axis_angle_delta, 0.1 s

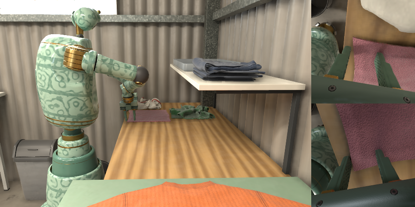R 352 83 779, 9 9 -99, 98 -20 7, 43. L 386 314 782, 6 -2 -100, 97 -24 7, 43. Base. Camera 176 -1375 1229, 22 95 -23, 97 -23 0

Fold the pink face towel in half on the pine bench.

right position: 0.0 0.0 -0.6; rotation: 0.88 0.00 0.48 0.1
left position: 0.0 0.0 -0.6
base: 0.0 0.0 0.0
